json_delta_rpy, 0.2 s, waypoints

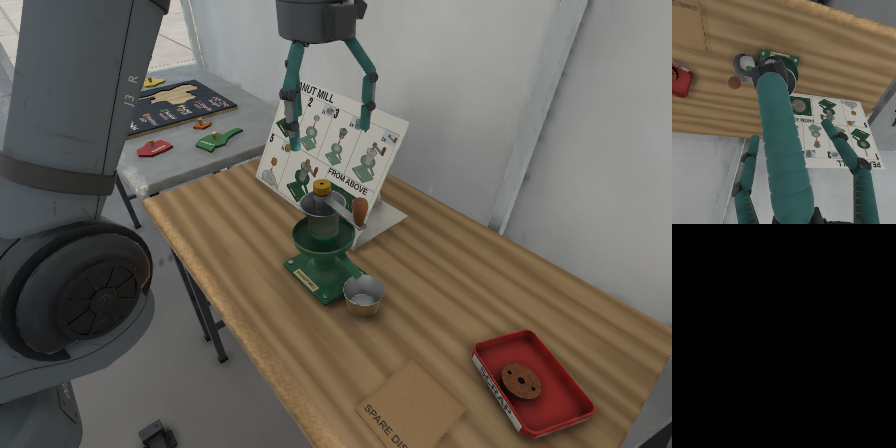R 580 101 324, 0 0 -100, -80 59 0, 128. Base. Camera 252 -338 573, 49 60 -63, 77 -64 -1

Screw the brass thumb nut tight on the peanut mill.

{"done": true}
